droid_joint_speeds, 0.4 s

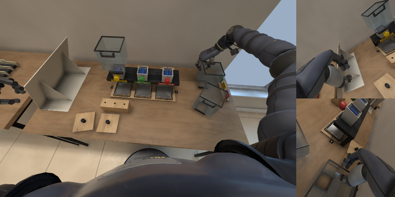R joints 84 51 -101 45 123 -74 -88, 594 -455 903, -5 -21 -98, 25 94 -21, 22, tips 15 28 125, 24 65 126, 6 65 125, -10 40 66, -22 39 60. L joints 101 113 -90 133 83 -49 13, 400 411 1082, 25 -4 -97, -95 17 -26, 18, tips 15 -30 124, 23 -63 125, 6 -64 125, -10 -40 66, -21 -39 60. Torso joints 709. Base. Camera 118 -11 1405, 52 -8 -85, -16 -99 0

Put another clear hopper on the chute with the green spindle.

[0.01, -0.03, -0.12, -0.04, 0.11, 0.05, -0.06, 0.77, 0.000, 0.000, 0.000, 0.000, 0.000, 0.000, 0.000, 0.000, 0.000, 0.000, 0.000, 0.000, 0.000, 0.000, 0.000, 0.00, 0.00, 0.00, 0.00, 0.00, 0.00, 0.00, 0.81, 0.000, 0.000, 0.000, 0.000, 0.000, 0.000, 0.000, 0.000, 0.000, 0.000, 0.000, 0.000, 0.000, 0.000, 0.000, 0.001, 0.000, 0.000, 0.000]
